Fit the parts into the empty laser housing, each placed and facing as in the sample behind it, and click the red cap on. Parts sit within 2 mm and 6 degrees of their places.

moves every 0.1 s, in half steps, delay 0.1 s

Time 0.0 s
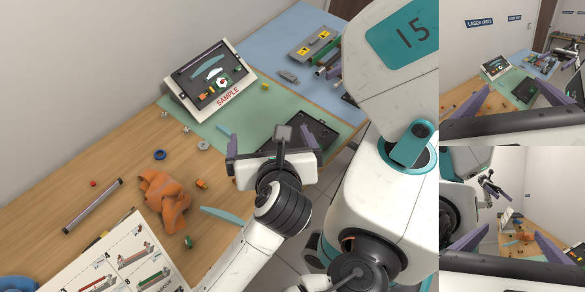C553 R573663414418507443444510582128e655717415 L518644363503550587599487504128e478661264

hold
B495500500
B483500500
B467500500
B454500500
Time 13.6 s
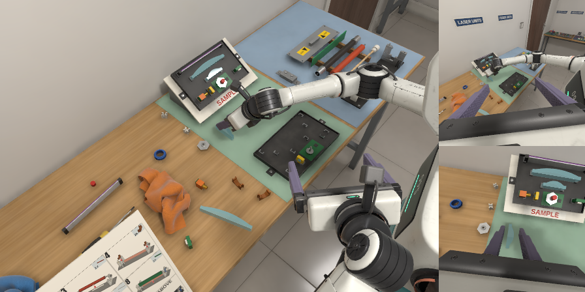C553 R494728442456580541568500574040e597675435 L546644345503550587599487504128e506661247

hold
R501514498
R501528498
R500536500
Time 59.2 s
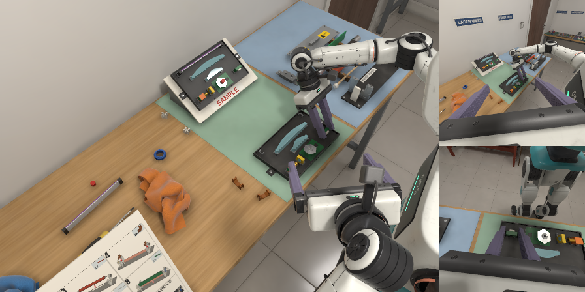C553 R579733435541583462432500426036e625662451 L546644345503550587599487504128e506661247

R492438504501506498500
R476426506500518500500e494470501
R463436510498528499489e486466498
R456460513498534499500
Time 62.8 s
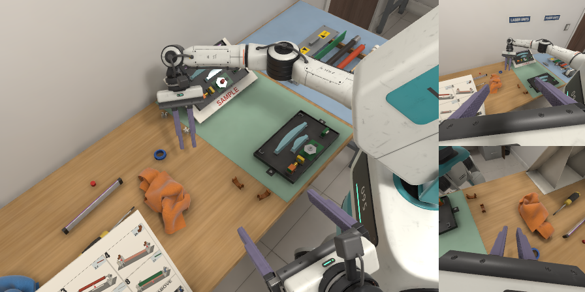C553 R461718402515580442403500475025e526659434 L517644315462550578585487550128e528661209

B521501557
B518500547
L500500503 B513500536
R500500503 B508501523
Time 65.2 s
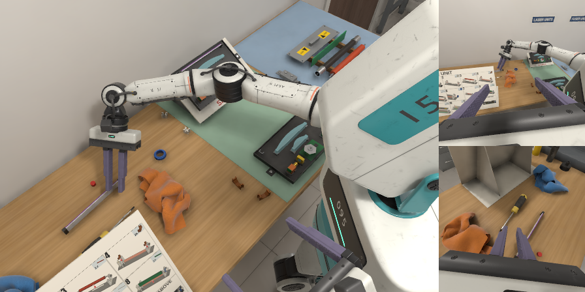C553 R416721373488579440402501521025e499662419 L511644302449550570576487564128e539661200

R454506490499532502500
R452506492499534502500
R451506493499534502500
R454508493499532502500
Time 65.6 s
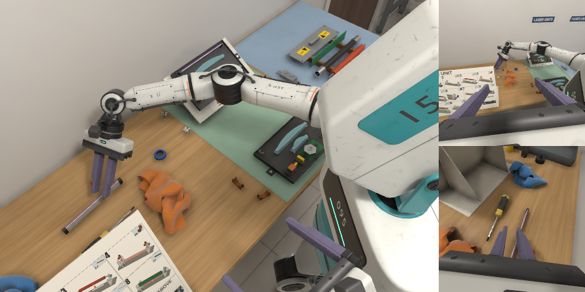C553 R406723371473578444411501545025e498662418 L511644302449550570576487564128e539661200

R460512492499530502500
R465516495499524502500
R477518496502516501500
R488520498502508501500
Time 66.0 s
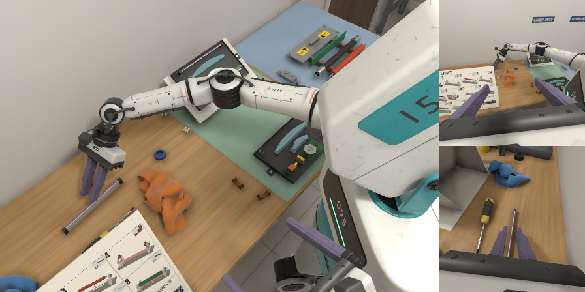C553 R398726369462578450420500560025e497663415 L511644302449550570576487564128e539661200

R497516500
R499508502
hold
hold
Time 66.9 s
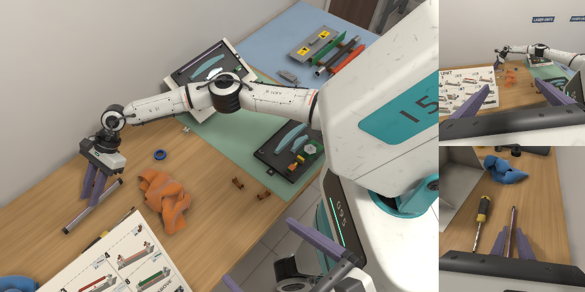C553 R398733369462578450421500561025e497667413 L511644302449550570576487564128e539661200

R500524500
R500512500
hold
hold
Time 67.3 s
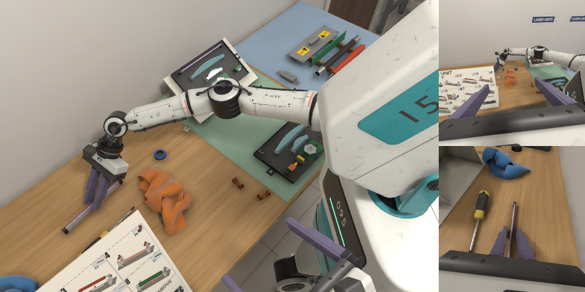C553 R398736369462578450421500561025e497669412 L511644302449550570576487564128e539661200

R501500498500500500475
hold
hold
R499500502
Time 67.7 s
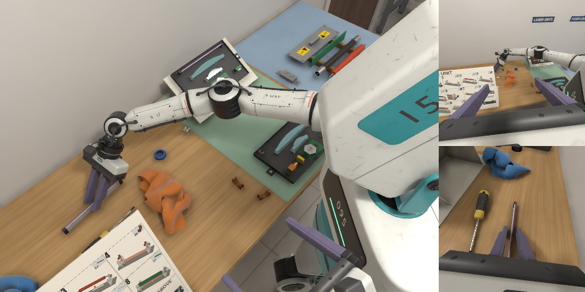C553 R398736369462578450421500561012e497669412 L511644302449550570576487564128e539661200

hold
hold
hold
hold
R500478500
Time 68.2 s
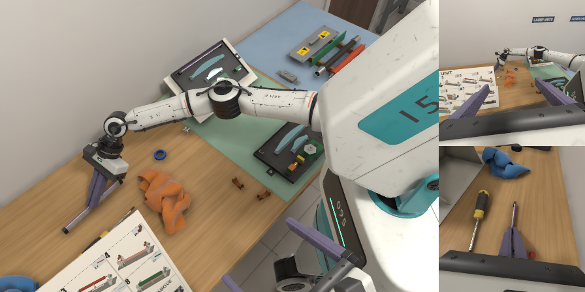C553 R398736369462578450421500561004e497669412 L511644302449550570576487564128e539661200

R503454500
R515434504500498500500
R530426507500494500500
R552434512498490499500e530456567
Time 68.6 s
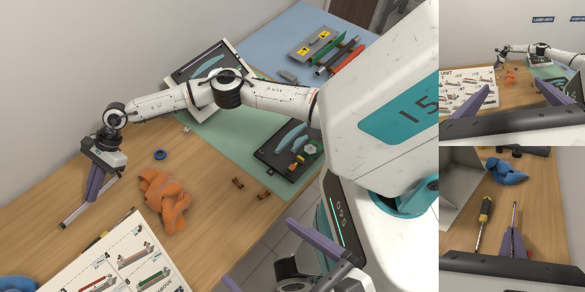C553 R401723370462578450420499560004e499662420 L511644302449550570576487564128e539661200

R574452515498486499500
R587470515498482499500
R592482517498480499500
R594494518498482499500
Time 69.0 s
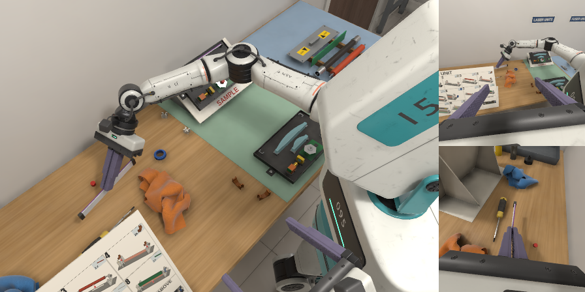C553 R419716373468577445413500550004e510657436 L511644302449550570576487564128e538661200

R592500517500482500500
R584502515501482498500
R569506514500484497500
R549510510498490499500
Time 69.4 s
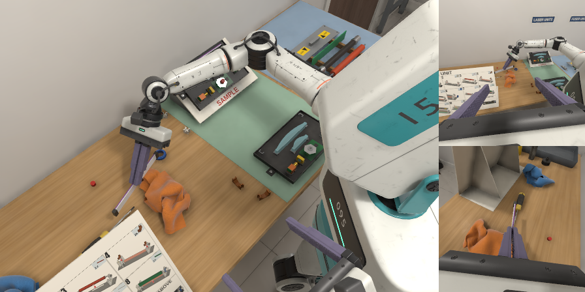C553 R437716377475578442408500539004e521657447 L511644302449550570576487564128e538662200

R530512504500494500500
R514508502
hold
hold
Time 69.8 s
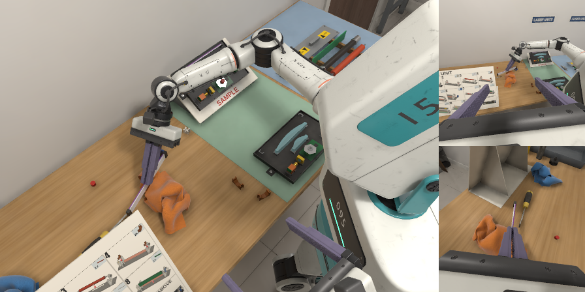C553 R441718378477578442407500537004e524657449 L511644302449550570576487564128e538661200

hold
B500500497
B500500488
B500500476
R500500503 B500500463
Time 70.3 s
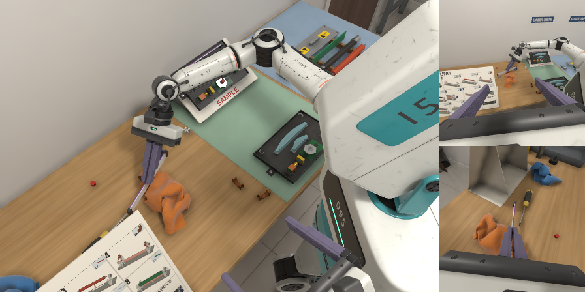C553 R443718383475578443408500540004e528657451 L510644305452550572578487561128e534661202

R502500504 L500500503 B500500451
B500500442
B500500435
B500500429
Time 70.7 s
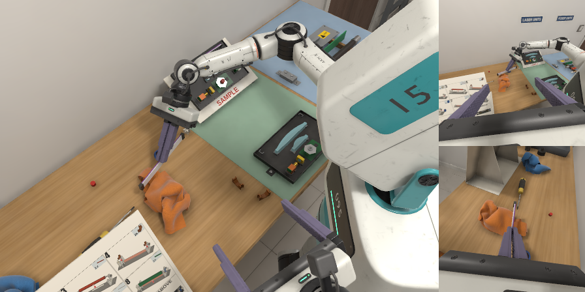C553 R452718403467578447415500553004e551657459 L508644316463550578586487549128e513661213

R502498501 B500500425
B500500425
B500500426
R498500499 L500500500 B500500430
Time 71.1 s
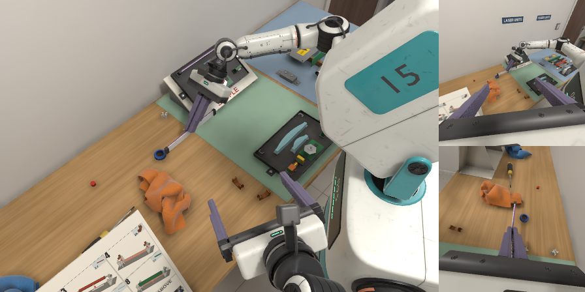C553 R474718432455578456429500571004e582657464 L508644334481550585595487529128e489661233

B500500436
B500500444
B500500453
B500500464
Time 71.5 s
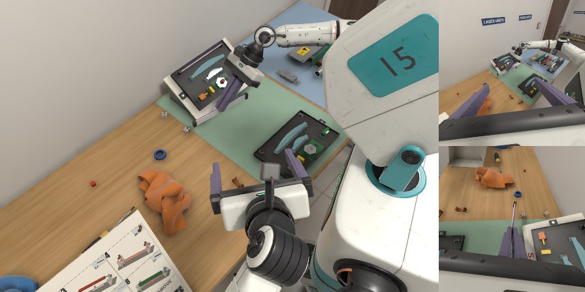C553 R495718451448578465444500583004e606657462 L511644349498550587599487510128e474661251

R498500499 B500500476
L500500497 B500500489
R497500497 L498500496
hold
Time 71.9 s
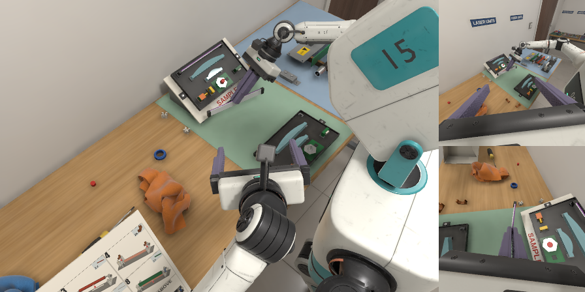C553 R503718456446578468449500586004e612657461 L512644354503550587599487504128e471661256

hold
hold
R520502491500496500500
R542504478500492500500
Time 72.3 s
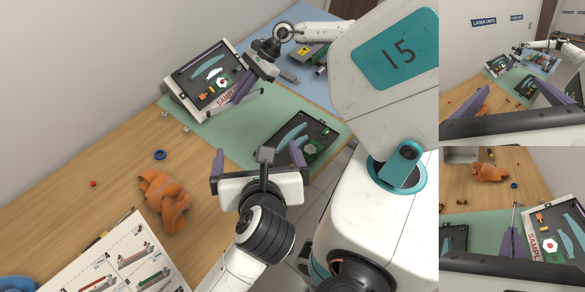C553 R503718456446578468448500586004e613657461 L512644353503550587599487505128e471662256

R564506467500488500500
R579508462500484500500
R586508460500482500500
R584508458498482499500
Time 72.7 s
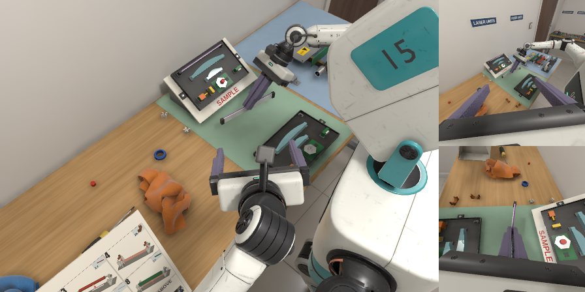C553 R518719449449578463440499580004e627658459 L512644353503550587599487504128e471662256

R584510458498480499500
R583516460498480499500
R573522465498484499500
R558528471498488499500
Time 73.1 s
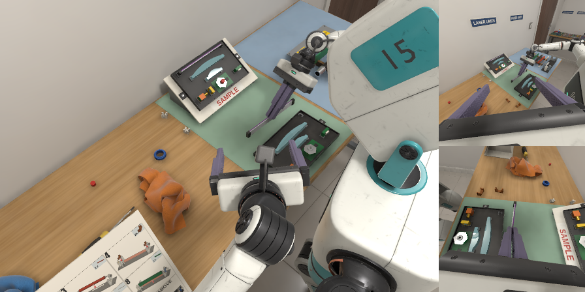C553 R536722440455578457430499571004e640657455 L512644353503550587599487504128e471662256

R533528483498492499500
R512526495
R503516500
R500508500
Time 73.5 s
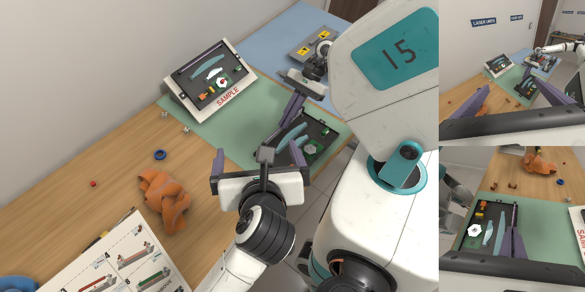C553 R542728437457578454427500568004e642658454 L512644353503550587599487505128e471662256

R500504500
hold
hold
hold
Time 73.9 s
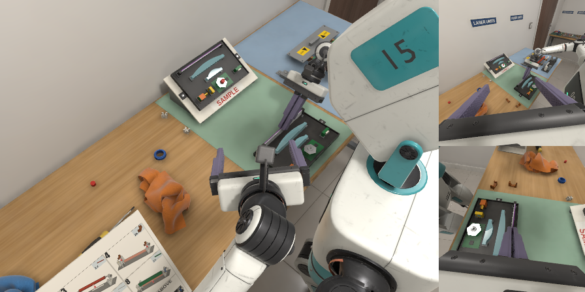C553 R542729437457578454427500568004e642658454 L512644353503550587599487505128e471662256

hold
R499506502503500500500
R499512502504500498500
R500512500
R499510502501500498500
R499506502
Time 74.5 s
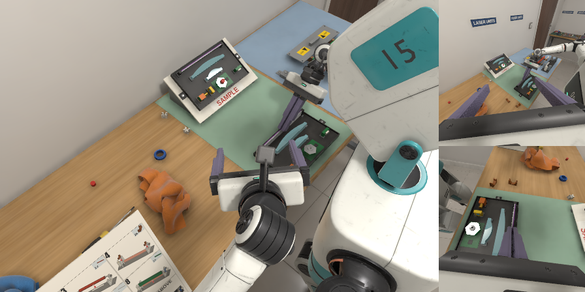C553 R542731437458579455427500568004e641658454 L512644353503550587599487505128e471662256

R498504499
R498504499499500502500
R500506500497500503500
R502510501
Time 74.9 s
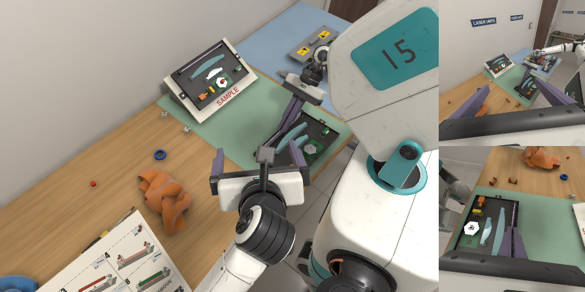C553 R541732437458579455427500568004e641658454 L512644353503550587599487505128e471661256

R503512503497500503500
R503508503
hold
hold
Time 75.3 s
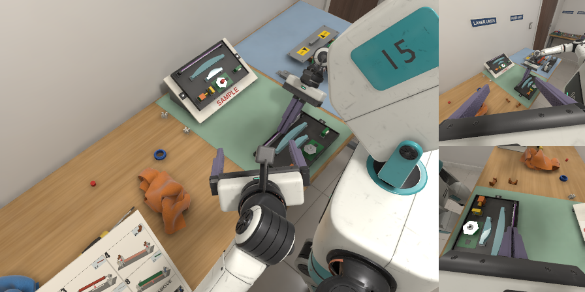C553 R542733437457577454426499568004e641658454 L512644353503550587599487505128e471662256

hold
R502504501501502498510
R502504501501502498507
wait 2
R503504503
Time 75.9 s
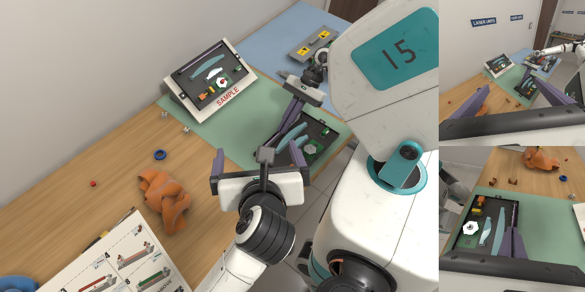C553 R542733437457578454427499568009e641658454 L512644353503550587599487505128e471662256

R502500501500500500500
R500486500
R498462499
R485442506500504500500
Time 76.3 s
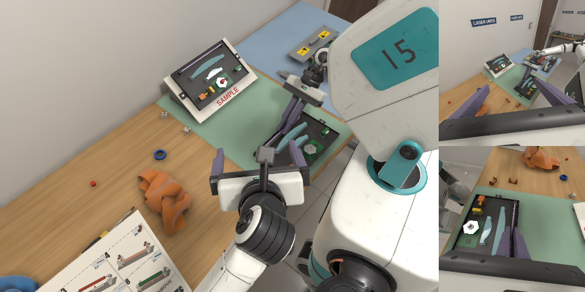C553 R542732437457578454427500568011e642658454 L512644353503550587599487505128e471662256

R466434516500510500500
R444440529500516500524
R428456539500522500500
R417474543499524502500e445496522
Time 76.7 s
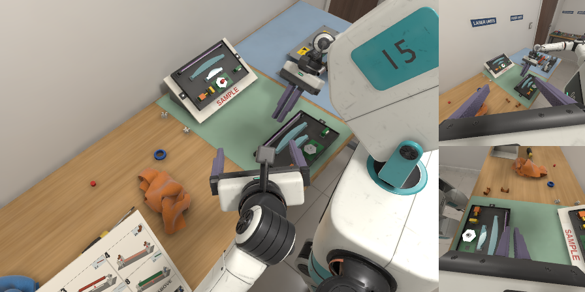C553 R531718443452578460435499576012e637658456 L512644353503550587599487505128e471661256

R413488548500526500500e440496523
R413494548500528500500e436496520
R413498548500528500500
R420500546502526501500
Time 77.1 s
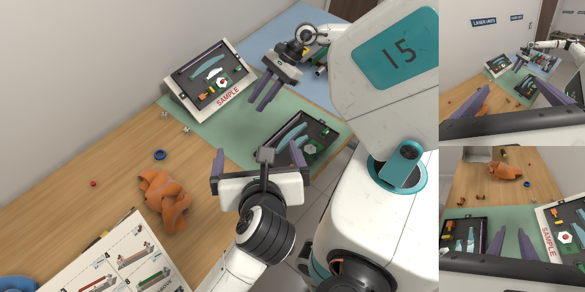C553 R514716452446578468449500586035e622657460 L512644353503550587599487505128e471661256

R430504540502522501500
R448508532502516501500
R465512520500512500500
R483510512
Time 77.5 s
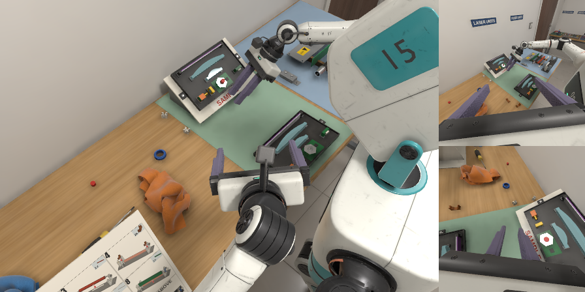C553 R500717459442578476462500593035e613657461 L512644353503550587599487505128e471661256

R493506505502502501500
hold
R501500498
hold
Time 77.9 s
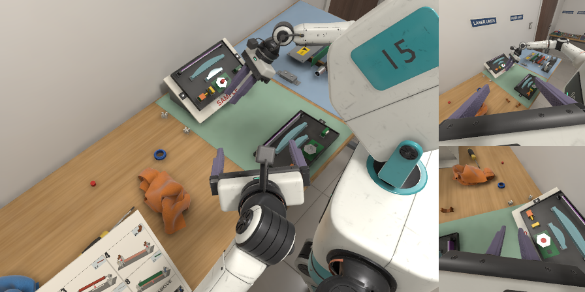C553 R499718460441578477464500593035e612658461 L512644353503550587599487505128e471662256

B500500503
B500500513
B500500527
R497500497 B500500540
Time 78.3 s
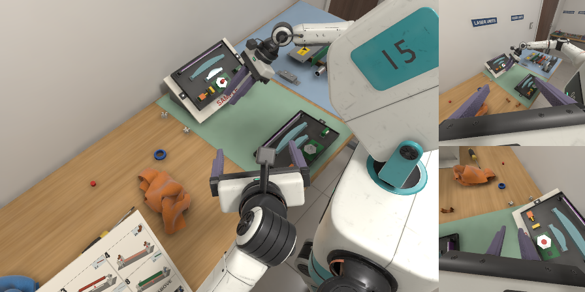C553 R494718457442577475460500592035e607658462 L511644350499550587599487509128e474662251

L500500497 B500500551
R498500499 B500500561
B500500568
R498500499 L498500499 B500500572
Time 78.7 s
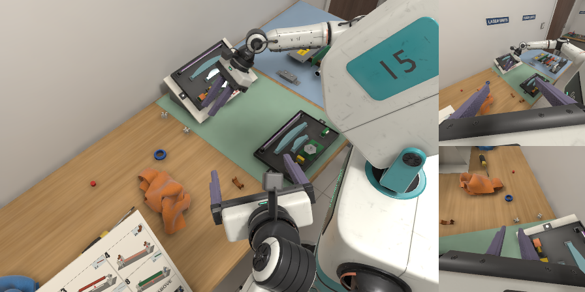C553 R475718441446577466447500585035e582658464 L508644338486550586596487523128e490662232

B500500574
B500500573
B500500569
B500500562
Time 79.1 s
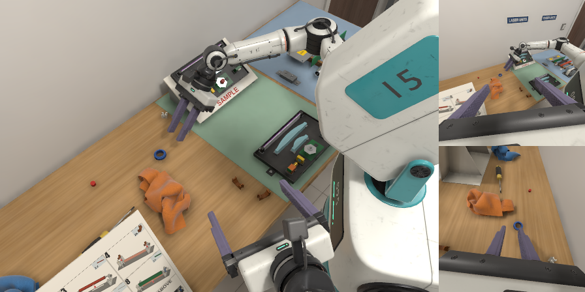C553 R452718413455578455429500571035e551658459 L507644320467550580589487544128e513662213

B500500553
B500500542
R502498501 B500500529
L500500503 B500500515
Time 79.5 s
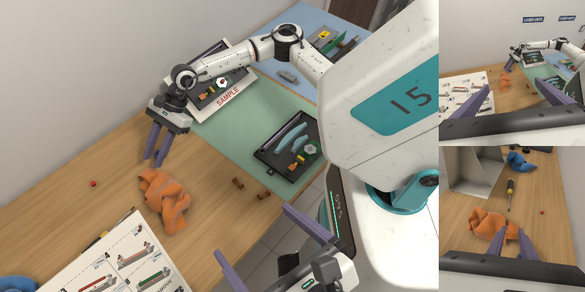C553 R440718390463578449419500559035e534658453 L509644308455550574581487558128e528662204

R501500506
hold
hold
L500500500
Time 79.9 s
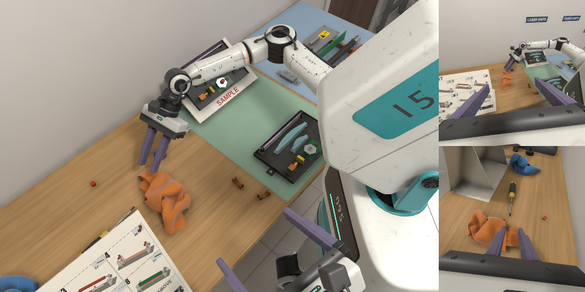C553 R440718390463578449419500558035e534658453 L509644308455550574580487558128e529662204

hold
hold
R476504501500506500500
R449506499500514500500
R423510496500522500500
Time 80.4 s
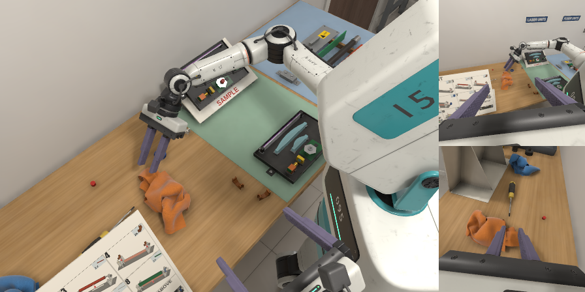C553 R434718390461577450422500562035e530658451 L509644308455550574580487558128e529661204

R406514497502526501500
R399514496502528501500
R399514496500530500500
R400514498500530500500
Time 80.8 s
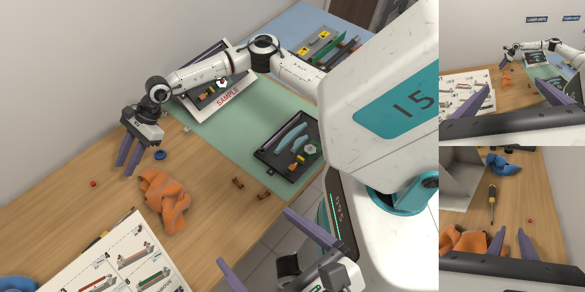C553 R416721389453578458433500575035e517660439 L509644308454550574580487558128e529661204

R402516499502528501500
R412516499502526501500
R428518499502522501500
R456520500502514501500
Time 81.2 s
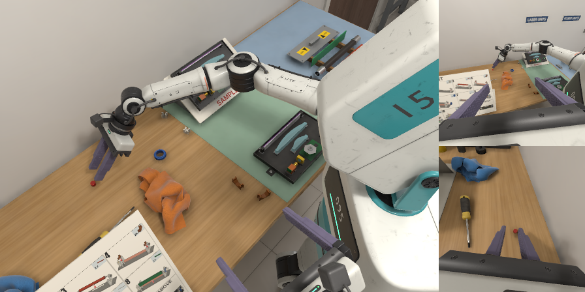C553 R395725388446578469451500587035e505662423 L509644308454550574580487558128e529661204

R479520501
R493512502
R497506500
hold
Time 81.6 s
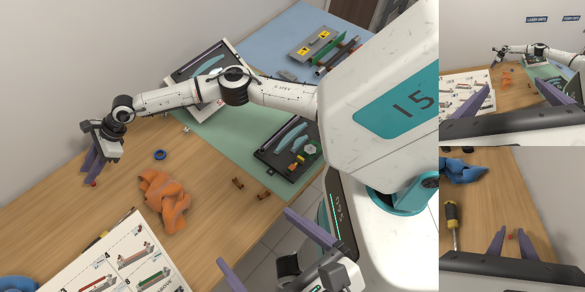C553 R392728388445578470453500588035e503664419 L509644308455550574580487558128e529661204

R500502500
hold
hold
hold
R500514500
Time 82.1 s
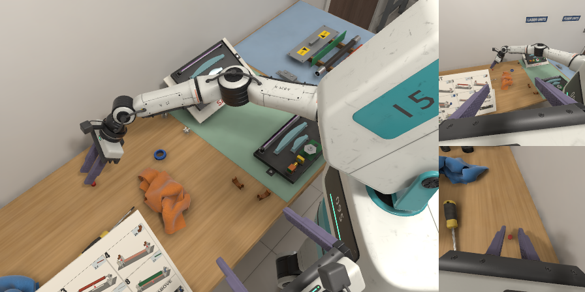C553 R392728388444578471453499588035e503664419 L509644308455550574580487558128e529662204

R503528500
R503538500
R500538500
R500528500
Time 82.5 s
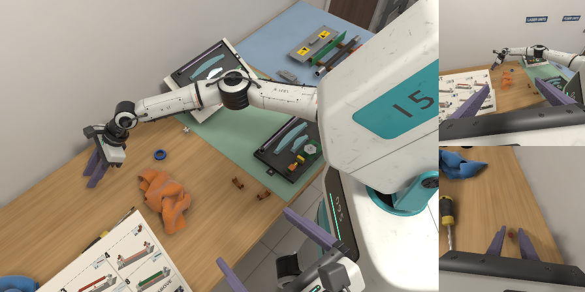C553 R392736389445578471453499588035e503668417 L509644308455550574580487558128e529662204

R500514500
hold
hold
R500500500500500500473
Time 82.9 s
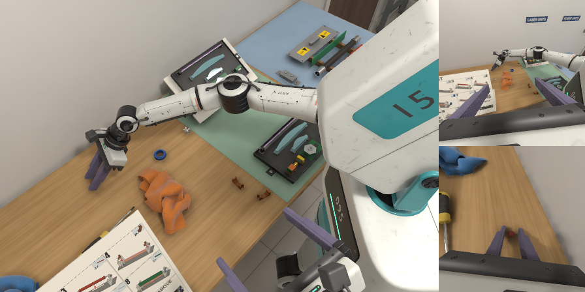C553 R392737388444578471453499588035e503669417 L509644308455550574580487558128e529661204

hold
hold
hold
hold
hold
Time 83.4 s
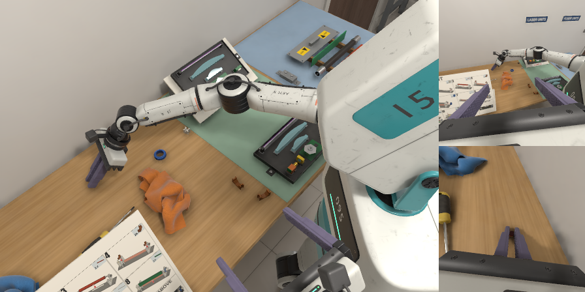C553 R392737389444578471453499588014e503669417 L509644308455550574580487558128e529662204

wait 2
R500478500
R503454500
R518434500500498500500
R537424497500494500500e527446559
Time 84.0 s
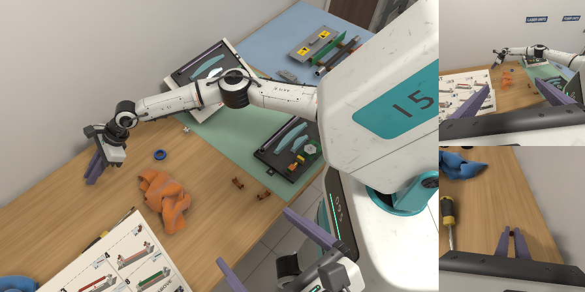C553 R394729388444578471452499588014e504664422 L509644308455550574580487558128e529662204

R560430493500488500500
R580446491498484499500
R591468490498482499500
R597484490500480497500
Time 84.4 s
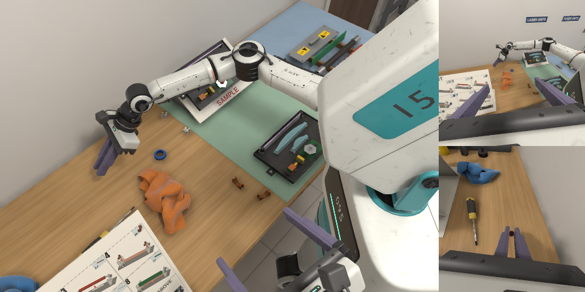C553 R410717387447577465444499583014e515655438 L509644308455550574580487558128e529662204

R601494488500480497500
R598498488498482499500
R587502489498484499500
R572506492498486499500
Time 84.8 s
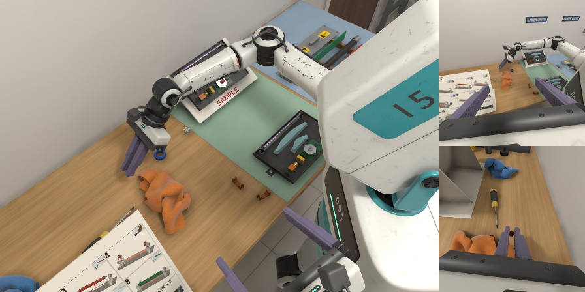C553 R430716385452577459434499575014e528655449 L509644308455550574580487558128e529662204

R551510495500488497500
R531512497e516500508
R514508496500496500500e507498504
Re500498500
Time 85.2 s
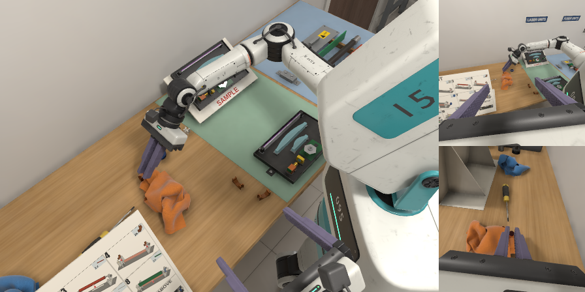C553 R438718384455578456430499571014e532655452 L509644308455550574580487558128e529661204

R500502500
hold
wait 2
B499500497
B495500487
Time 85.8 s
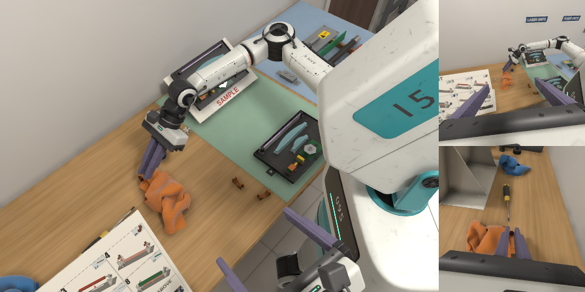C553 R439718385455578456430499571014e533655452 L509644308455550574581487558128e529661204

B489500474
R502498504 B484501460
B480501449
L502500501 B476501439
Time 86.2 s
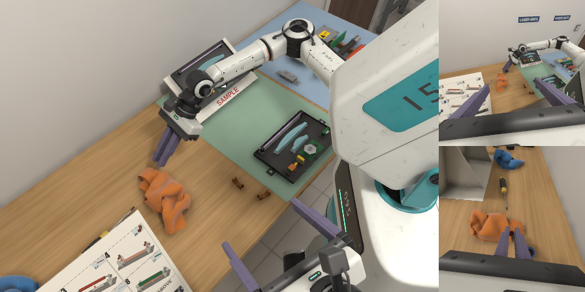C553 R452718401450578461438499578014e554655457 L514644316463550579586487549128e522662211

R502500501 B473501432
R503500503500502500500 B471502428
L500500500 B471502427
B471502428
